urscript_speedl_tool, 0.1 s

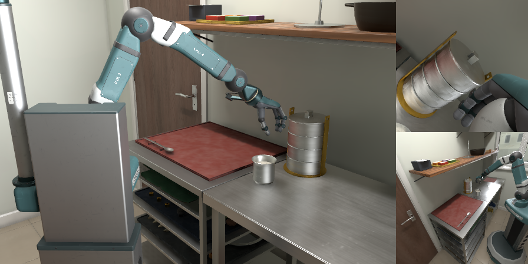R 257 429 1291, 21 98 -7, 88 -15 44, 28, tips 15 25 125, 21 68 126, 4 68 125. Base. Camera 636, -1 32 95, 100 2 0

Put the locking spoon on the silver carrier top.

speedl(in_tool([-0.099, -0.185, 0.119, 0.12, 0.10, 0.42]), a=5)
rq_move(196)
set_thumb([0.000, -0.013, -0.005])
set_index([0.000, 0.000, 0.000])
set_middle([0.000, -0.015, 0.001])
set_base([0.000, 0.000, 0.00])
